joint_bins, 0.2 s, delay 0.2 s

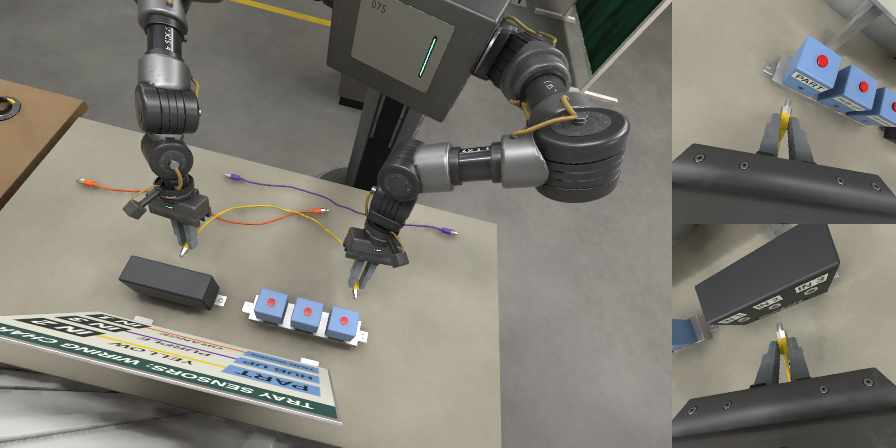R joints 105 18 -127 73 -41 12 -36, 712 -166 71, 34 21 -92, 18 -97 -16, 13. L joints 111 19 -127 112 -60 -25 30, 591 192 71, 53 8 -84, 45 -87 20, 13. Torso joints 712. Base. Camera 854 190 759, -46 -14 -88, -50 86 13

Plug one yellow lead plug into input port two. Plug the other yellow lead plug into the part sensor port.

126 128 127 124 131 132 122 1 124 131 130 127 133 125 116 0 128 128 128 128
